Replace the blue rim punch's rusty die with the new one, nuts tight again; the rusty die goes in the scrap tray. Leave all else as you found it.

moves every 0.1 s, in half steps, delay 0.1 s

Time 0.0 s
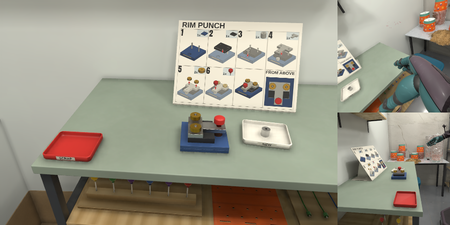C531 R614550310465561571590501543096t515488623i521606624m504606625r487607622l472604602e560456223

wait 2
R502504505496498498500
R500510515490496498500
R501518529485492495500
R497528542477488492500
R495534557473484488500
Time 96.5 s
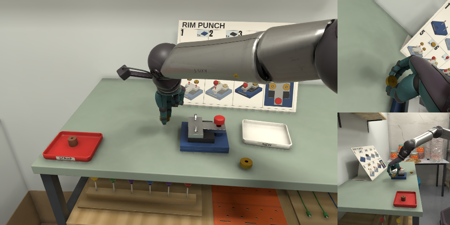C531 R500595408500600500508500600022t516529623i523567625m506565625r490543556l478542551e557521315

R582452492e566442490
R605476489
R608494488
R593500488t499513496m500491496
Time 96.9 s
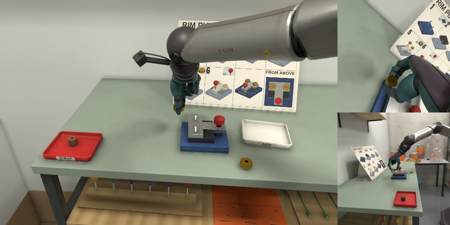C531 R514590407500600500508500600022t516529623i523567625m506565625r490543556l478542551e569512313

R559500491
R531500494
hold
hold
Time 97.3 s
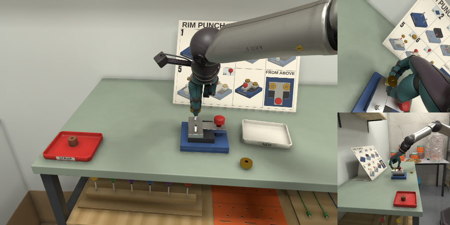C531 R521590406500600500508500600022t515528623i523566625m506564625r490543556l478542551e574510312

hold
R503508499
R503518499
R503526499
R501524498
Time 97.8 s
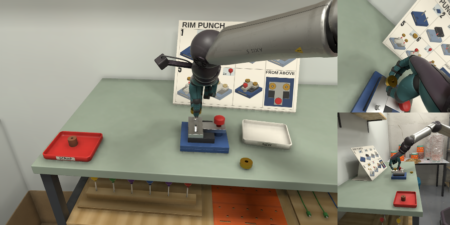C531 R521592406500600500508500600022t515528623i523566625m506564625r490543556l478542551e574511313

R502518496
hold
hold
hold
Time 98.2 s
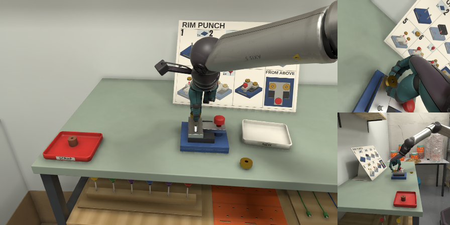C531 R521595406500600500508500600024t515527623i523567625m506565625r490543556l478542551e574512313

Rt500510497i500496499m500493497
Rt500503499i500499499m500498499
Rt500499500i500501500m500501500
Rt500498500i500503500m500502500
hold
Rm500501500
R498498499
R477498503t500501500
R455500502t500500501m500502500r500499502l500499502
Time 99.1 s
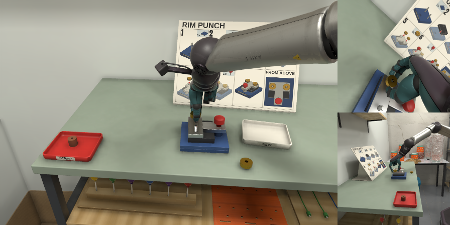C531 R521595407500600500508500600028t515526623i523569625m506567625r490543556l478542551e573512314

R454500486
R472500468m500502500
R513498466t500499500r500500502l500500502
R546496479r500499504
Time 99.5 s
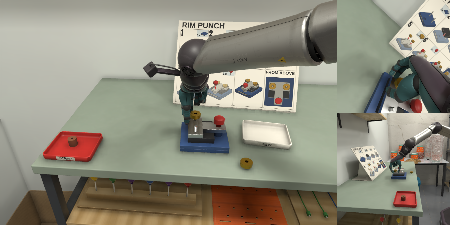C531 R515595404500600500508500600031t515526624i523569625m506573626r490542558l478541553e571512313

R572498486m500496499r500499503
R581500490m499491498l501500501
R565500502m498487497
R533500519i497490499m499489497
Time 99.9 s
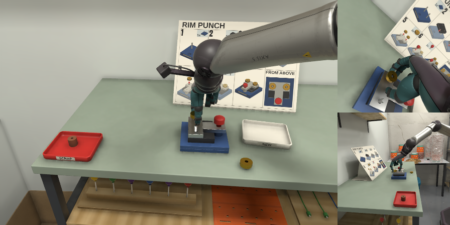C531 R525595403500600501508499600034t515525624i525578626m506570625r490541561l478541554e578508312

R468500528i498489499m500499500l500499501
R416500522i500497500r500500501
R415502495t500499500i500501500m501504501r500500502l500500502
R447500470l500500502
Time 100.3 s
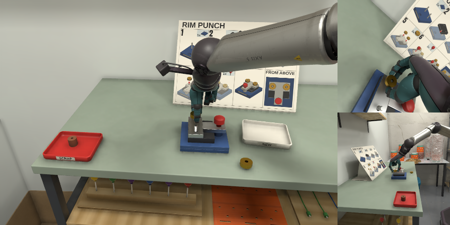C531 R517596406500600500508500600029t515525624i523568625m506569625r490540562l478540556e571514314

R506496467i500501500r500500502
R545496478
R570498485m499496499
R581500490m498491498l501499501
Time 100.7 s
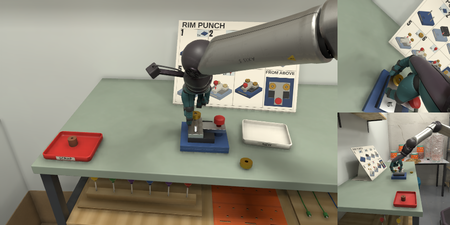C531 R519595403500600501508499600037t515524624i524571626m508580627r490540564l478540557e574510313

R566500503m497486497
R535500520i498490499m499488497
R468500528i498489498m500498500
R416500522i500497499m501502501
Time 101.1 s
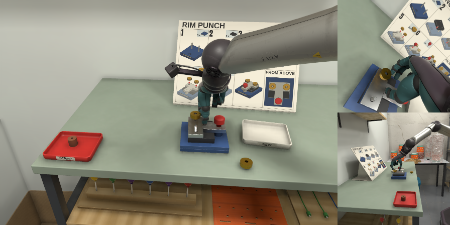C531 R526595405500600500508500600029t515524624i523569625m506566624r490540564l479539558e578511313

R415500495i500501500m501504501r500500501l500500501
R447498470
R506496467m500501500e507474490
R545496478e531472490
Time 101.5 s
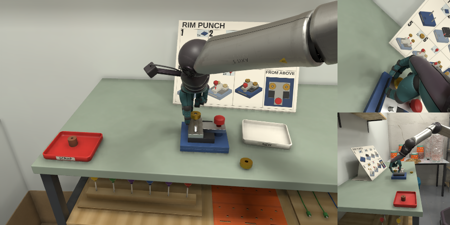C531 R515595404500600500508500600033t515524624i523570625m507573626r490540565l479539559e571512313

R570498485e544474489
R581500490m498491498e551478489
R566500503m497486497
R535502520i498490499m498488497
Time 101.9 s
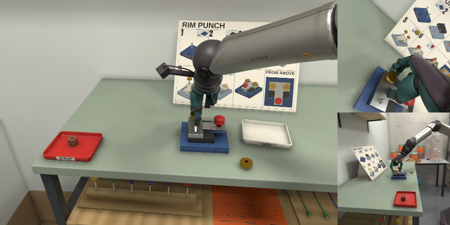C531 R525595403500600500508500600035t515524624i525578626m506570625r490540565l479539559e578508312

R468500528i498489499m500499500
R416500522i499496500m501502501
R415500495i500501500m501503501
R449498471
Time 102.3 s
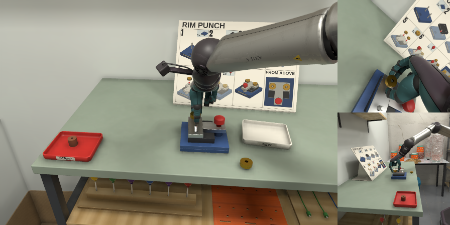C531 R517596406500600500508500600030t515524624i523568625m506569625r490540565l479539559e571513314

R505496469m500501500r500500501
R545496478
R570498485
R582500488m498491498
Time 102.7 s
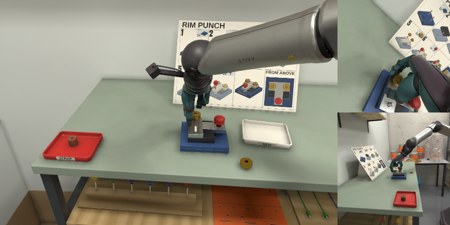C531 R519595403500600501508499600037t515524624i524571625m508580627r490540566l479539559e574510313

R565500502m498486497
R535502520i497490499m499489497
R468500528i498488499m500499500
R416500522i499496499m500502501
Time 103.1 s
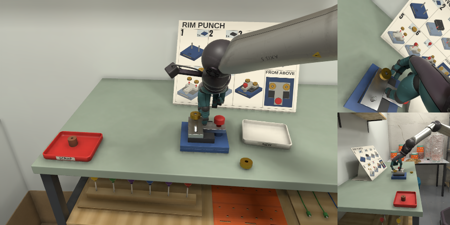C531 R526596405500600500508500600029t515524624i523569625m506567624r490540566l479539559e577511313

R415500495i501500500m500503501l500500501
R447498470
R505496469i500502500
R545496478i500501500
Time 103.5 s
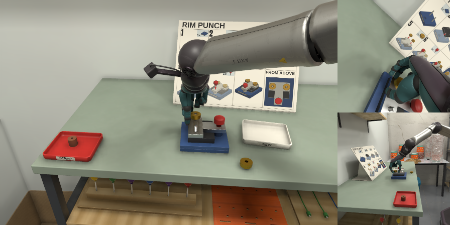C531 R515596404500600500508500600033t515524624i524569625m506574626r490540566l478539560e571512313

R570498485m500496499
R582500488m499491498
R565500502m499486497
R535502520i497490499m499488497
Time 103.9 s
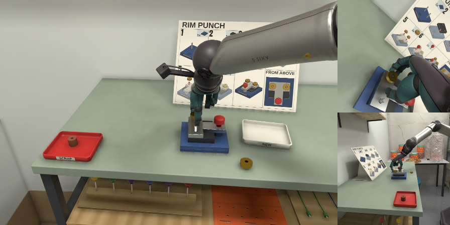C531 R525595403500600501508499600035t515524624i526579626m507570625r490540566l478539560e578508312

R468500528i497488499m500499500
R418500523i499496500m500503501
R415500495i500501500
R447498470i501501500e465490495
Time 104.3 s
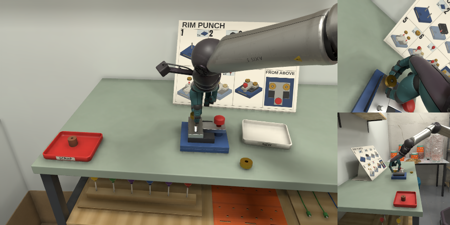C531 R517596406500600500508500600030t515524624i523568625m506570625r490540566l478539560e571514314

R503496469
R545496478
R570498485
R582500488m498491498
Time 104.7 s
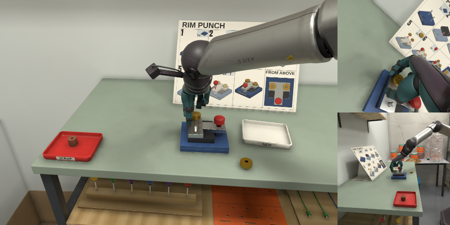C531 R519595403500600501508499600037t515524624i524570626m508581627r490540566l478539560e574509312

R565500502m498486497
R535502520i497491499m499488497
R470500528i497488498m500499499
R418500523i499495499m500502501
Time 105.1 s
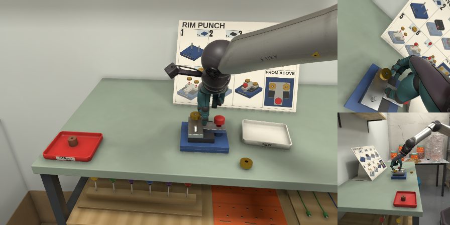C531 R526596405500600500508500600029t515524624i524569625m506566624r490540566l478539560e577510313

R415500495i500499500m500503501
R447498470i500501500
R504496467m500501500
R545496478
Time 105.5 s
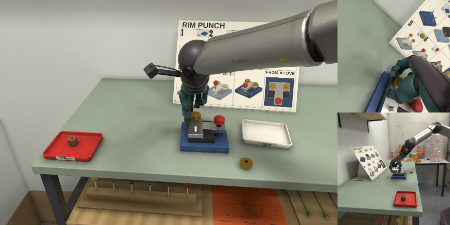C531 R515596404500600500508500600032t515524624i523569625m507574626r490540566l478539560e571511313

R570498485m500496499
R581500490m498491498
R565500502i500499500m498486497
R537502516i498490499m499488497
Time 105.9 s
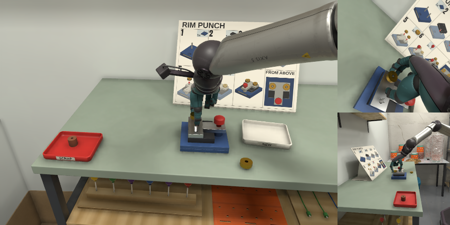C531 R525596403500600500508500600035t515524624i525578626m506570625r490540566l478539560e578508312

R490500522i498489499m500498499
R461500518m500502501
R462500507i500500501
R476498500i501501500m500502501
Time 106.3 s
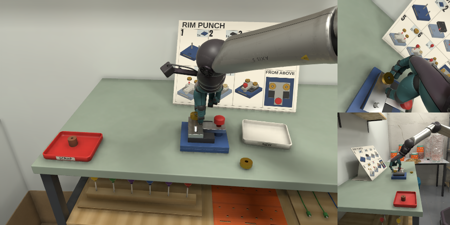C531 R522596406500600500508500600030t515524624i523569626m506569625r490540566l478539560e575512313

hold
hold
hold
R477498503
R457498503
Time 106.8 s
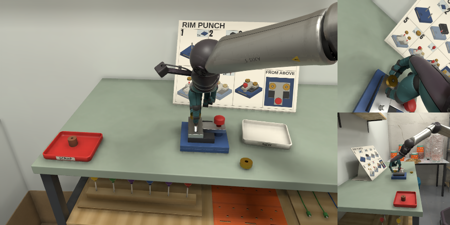C531 R521596406500600500508500600031t515524624i524570625m506570625r490540566l478539560e573513314

R455498487
R474498469
R514498467
R547496477
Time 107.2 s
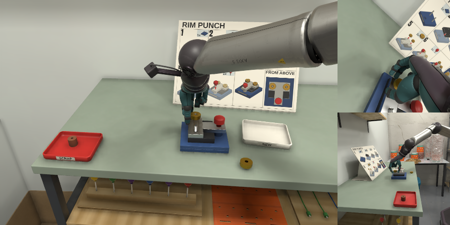C531 R515596404500600500508500600032t515524624i524570625m506571626r490540566l478539560e571512313

R570498485
R582500488m498491498
R565500502i499499500m498486497
R535502520i497490499m500489497
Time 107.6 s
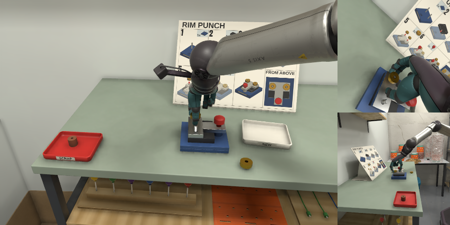C531 R524596403500600501508499600037t515524624i527580626m506572626r490540566l478539560e578508312

R468500528i497488498m500499499
R416500522i499496499m500502500
R415500495i500501500m500503501e433518508
R447498470
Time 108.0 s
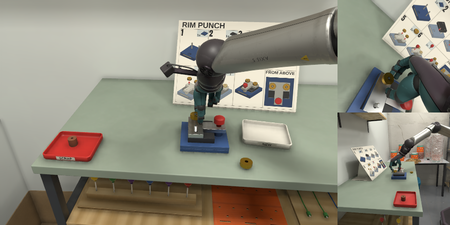C531 R519596407500600500508500600030t515524624i523568625m506569624r490540566l478539560e571514314

R503496469
R545496478m500499500
R570500485m500495499
R582500488m499490498
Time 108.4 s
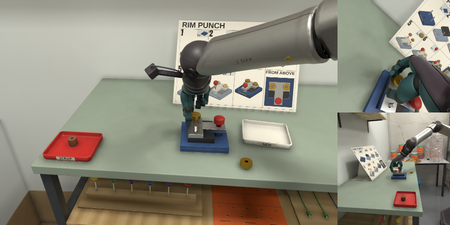C531 R517596403500600501508499600036t515524624i524570625m508580627r490540566l478539560e574509312

R565500502m498486497
R535502520i498490499m499489497
R468500528i498488499m500499499
R418500523i499496500m500503501
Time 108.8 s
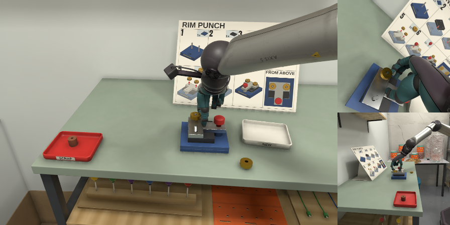C531 R527596404500600500508500600030t515524624i524570625m506566624r490540566l478539560e577510313

R415500495i500500501
R447498470i500501500
R503496469
R545496478
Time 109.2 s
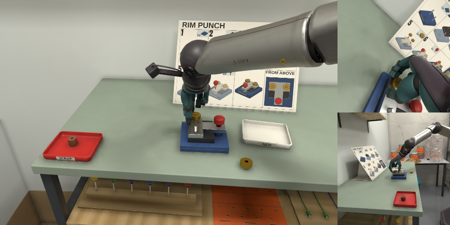C531 R515596404500600500508500600032t515524624i523569626m506573626r490540566l478539560e570512313

R568498484m500494498
R580500487m499490497
R565500502m499486496
R535500520i498490499m499489497
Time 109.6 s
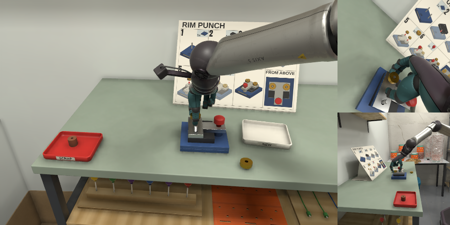C531 R524596403500600501508499600037t515524624i525580626m507572625r490540566l478539560e578508312

R468500528i498489498m500499500
R418500523i500496499m500503501
R415500495i500501500
R447498470m500502501
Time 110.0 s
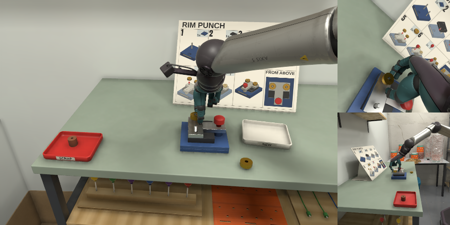C531 R519596407500600500508500600030t515524624i523568625m506569625r490540566l478539560e571514314

R504496467
R545496478
R570500485
R581502490m498491498
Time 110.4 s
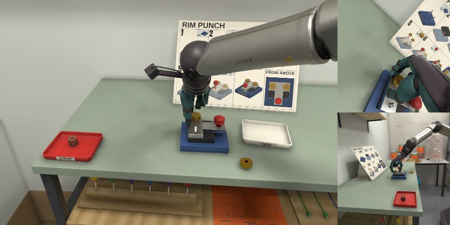C531 R517596403500600501508499600036t515524624i523570625m508580627r490540566l478539560e574510313

R566500503m498486497
R535502520i498490499m499488497
R468500528i498489499m500498500
R416500522i500496500m500502501
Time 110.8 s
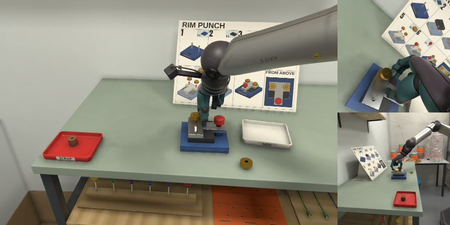C531 R527596405500600500508500600029t515524624i524570625m506566624r490540566l478539560e577511313

R415500495i500501500m500504501e436518507
R447498470i500501500e465490495
R506496467e507474490
R545496478e533474490
